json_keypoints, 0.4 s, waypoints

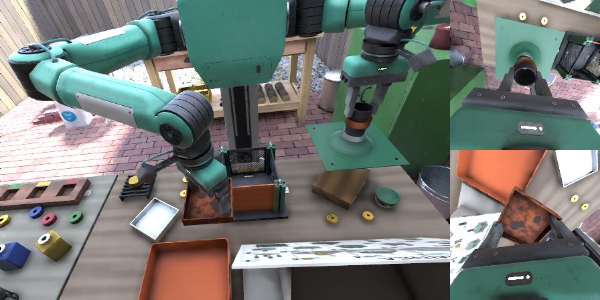R 614 -91 997, 0 0 -100, -74 -67 0, 101. L 461 275 1085, 0 0 -100, 0 -100 0, 44. Base. Camera 912 -6 1392, -75 -8 -65, 0 99 -12
{"right": {"points": [614.7, -91.6, 1116.9, 659.2, -50.3, 997.0, 569.3, -131.9, 996.9]}, "left": {"points": [461.5, 275.8, 1204.6, 461.2, 243.5, 1084.7, 461.0, 307.1, 1084.4]}, "base": [0.0, 0.0, 0.000]}

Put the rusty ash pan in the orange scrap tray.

{"right": {"points": [685.4, -141.5, 1065.4, 732.7, -99.5, 945.8, 639.2, -182.2, 945.0]}, "left": {"points": [461.3, 275.6, 1206.6, 461.1, 248.3, 1086.7, 460.9, 301.9, 1086.5]}, "base": [0.1, -0.1, 0.000]}
